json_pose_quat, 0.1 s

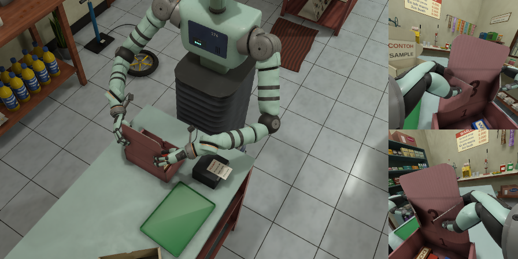R 562 -66 973, 9 87 -48, 98 0 18, 31, tips 13 18 104, 18 62 105, 3 61 105. L 565 72 974, 9 -87 -49, -98 0 -18, 21, tips 13 -30 104, 17 -59 106, 3 -68 105. Base. Camera 1151 578 2180, -51 -30 -80, -53 85 2
{"right": {"position": [0.562, -0.066, 0.973], "rotation": [0.299, -0.576, -0.641, -0.410], "gripper": 0.031, "thumb": [0.013, 0.018, 0.104], "index": [0.018, 0.062, 0.105], "middle": [0.003, 0.061, 0.105]}, "left": {"position": [0.565, 0.072, 0.974], "rotation": [0.299, 0.578, -0.640, 0.408], "gripper": 0.021, "thumb": [0.013, -0.030, 0.104], "index": [0.017, -0.059, 0.106], "middle": [0.003, -0.068, 0.105]}, "base": [0.000, 0.000, 0.000]}

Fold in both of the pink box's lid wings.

{"right": {"position": [0.566, -0.063, 0.972], "rotation": [0.344, -0.580, -0.617, -0.405], "gripper": 0.033, "thumb": [0.012, 0.013, 0.106], "index": [0.018, 0.059, 0.106], "middle": [0.003, 0.059, 0.106]}, "left": {"position": [0.568, 0.068, 0.973], "rotation": [0.343, 0.579, -0.617, 0.408], "gripper": 0.023, "thumb": [0.013, -0.030, 0.105], "middle": [0.003, -0.071, 0.105]}}
